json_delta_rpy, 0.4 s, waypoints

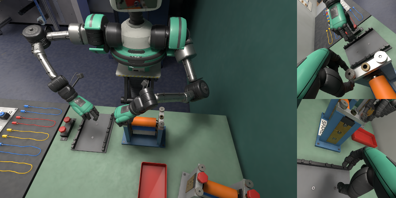R 360 -216 170, 0 -1 -100, 43 90 -1, 38, tips 15 20 124, 24 73 126, 6 74 125, -10 40 66, -21 38 59. L 420 -21 235, -1 -1 -100, 0 100 -1, 14, tips 15 -27 124, 15 -68 126, 6 -45 62, -10 -43 55, -22 -42 51. Base. Camera 775 98 849, -62 -3 -78, -6 100 1

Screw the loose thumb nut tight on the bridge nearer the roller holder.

{"right": {"position": {"x": 0.1, "y": 0.0, "z": 0.0}, "thumb": {"thumb_x": -0.7, "thumb_y": -0.3, "thumb_z": 0.1}, "index": {"index_x": 0.3, "index_y": 0.6, "index_z": -0.2}, "middle": {"middle_x": 0.0, "middle_y": 0.7, "middle_z": 0.3}, "ring": {"ring_x": -0.1, "ring_y": 0.0, "ring_z": -0.1}, "little": {"little_x": 0.5, "little_y": 0.3, "little_z": -0.6}}, "left": {"position": {"x": 14.7, "y": -0.2, "z": 0.5}, "grip": 0.05, "thumb": {"thumb_x": 0.1, "thumb_y": -0.6, "thumb_z": 0.9}, "index": {"index_x": 0.8, "index_y": 2.6, "index_z": 0.1}, "middle": {"middle_x": 0.1, "middle_y": 1.6, "middle_z": 11.7}, "ring": {"ring_x": 0.2, "ring_y": 3.0, "ring_z": 11.0}, "little": {"little_x": 0.8, "little_y": 2.9, "little_z": 8.5}}, "base": {"forward": -0.1, "left": 0.2, "turn_left": 0.0}}
